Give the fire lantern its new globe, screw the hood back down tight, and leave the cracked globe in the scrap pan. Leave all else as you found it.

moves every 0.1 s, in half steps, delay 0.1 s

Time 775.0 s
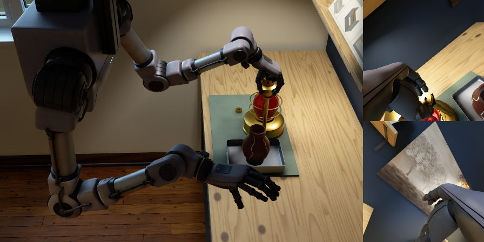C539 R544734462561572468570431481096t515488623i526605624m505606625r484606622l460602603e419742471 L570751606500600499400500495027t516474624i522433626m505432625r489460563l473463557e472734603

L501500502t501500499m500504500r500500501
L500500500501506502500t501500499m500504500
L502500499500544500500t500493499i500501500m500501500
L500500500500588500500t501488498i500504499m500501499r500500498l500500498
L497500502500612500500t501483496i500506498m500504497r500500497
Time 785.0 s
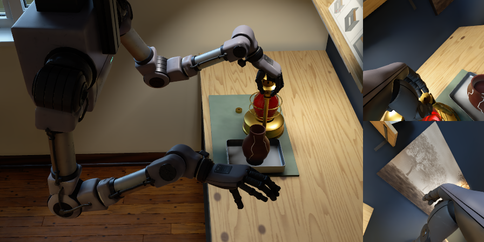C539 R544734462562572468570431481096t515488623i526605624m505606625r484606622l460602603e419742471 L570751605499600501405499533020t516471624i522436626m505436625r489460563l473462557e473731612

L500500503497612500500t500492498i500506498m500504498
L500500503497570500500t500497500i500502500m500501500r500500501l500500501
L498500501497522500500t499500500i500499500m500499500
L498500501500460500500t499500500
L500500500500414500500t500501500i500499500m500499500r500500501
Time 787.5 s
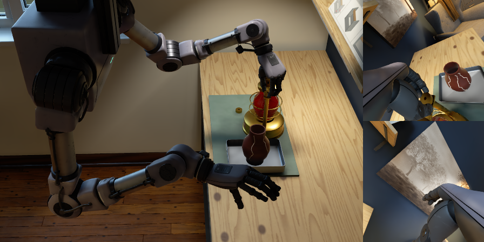C539 R544734462562572468570431481096t515488623i526605624m505606625r484606622l460602603e419742471 L570751606500600500450500587021t515472625i522436626m505437625r488459559l473461554e483722620

L500500500500412500500t500500499i500499500
L499500498500390500500t500501500i500499500m500499500
L500500497500384500500t500503500i500498500m500498500
L502500499500384500500t500502500i500498499m500498499
L502500499502390499500t500498500i500502500m500502500r500500507l500501505
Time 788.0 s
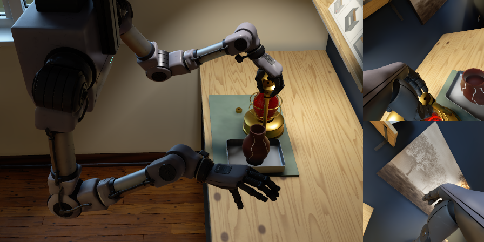C539 R544734462561572468570431481096t515488623i526605624m505606625r484606622l460602603e419742471 L570751605499600500406499534026t515474624i522433625m505434625r489460559l473462555e473730613

L502502499502430499500t500495500i500504500m500504500
hold
L500500503503494500500t500498500i500505500m500499500
L498500501503504500500t501496499i500501499m500502499
L498500501500544500500t501491498i500503499m500504499r500500497l500500498
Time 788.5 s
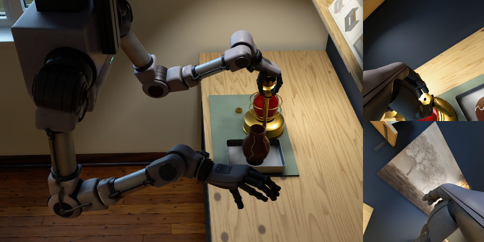C539 R544734462562572468570431481096t515488623i526605624m505606625r484606622l460602603e419742471 L571751605500600499401500483022t515473625i522436626m505435625r489460566l473463560e472735598

L498500501500588500500t500493498i500502499
L498500504500612500500t500493498i500502499r500500497l500500497
L500500503500620500500t499492498i500504499m500505498r500500497
L500498503497618500500t499491498r500500497l500500498
L500498503497608500500t499493498m500504498
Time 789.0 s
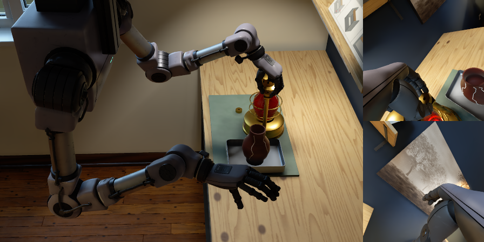C539 R544734462562572468570431481096t515488623i526605624m505606625r484606622l460602603e419742471 L570752605499600501415499552020t516471624i522436625m505436625r489460562l473463556e475728616

L500498503497568500500t500498500i500501500m500501500r500500501l500500501
L501498502499518498500t500501500i500499500m500500501r500500502
L501498502500460500500m500499500
L500498500500414500500t499501500i500499500m500499500
L500500497498390501500t500501500i500499500m500499500
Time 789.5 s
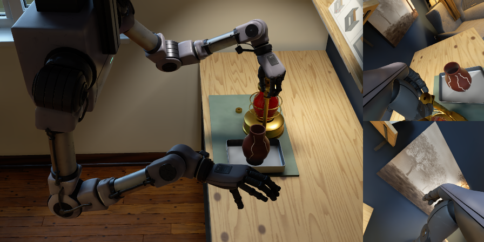C539 R544734462562572468570431481096t515488623i526605624m505606625r484606622l460602603e419742471 L570751606500600501441499580023t516472624i522434625m505434626r489460562l473463557e481723620

L500500497499384498500t500502500m500499500
L502500499500384500500i500499499
L502502499502392499500t499498500i500502500m500503499r500500504l500500503
L502502499502432499500t499496500i500504500m500506499
Lt499496500i500503500l500500502
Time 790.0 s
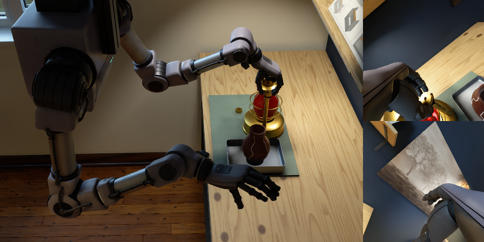C539 R544734462561572468570431481096t515488623i526605624m505606625r484606622l460602603e419742471 L570751605500600499400500494025t516473624i522433625m505434626r489460564l473463558e471734602

L501500502501496502500t500499500i500500499m500501500
L500500500501506502500t501494499i500502500m500502499r500500499l500500499
L499500498501544502500t501489497i500505499m500503498r500500497l500500497
L498500501502588499500t501486496i499506498m500505497
L498500501500614500500t501488497r500500497l500500497
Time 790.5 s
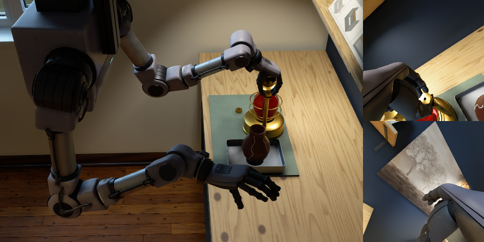C539 R544734462562572468570431481096t515488623i526605624m505606625r484606622l460602603e419742471 L570751605500600500400500494021t515471624i522435625m505436625r489460565l473463558e472734602

L498500501500616500500r500500497
L500500500498618501500i499507499r500500497l500500498
L500498500497610500500t500492498i500505499m500504499
L500498500497572500500t500497500i500502500m500501500r500500501l500499500
L500498500497518500500t500500499i500500499m500499500r500500502l500500501
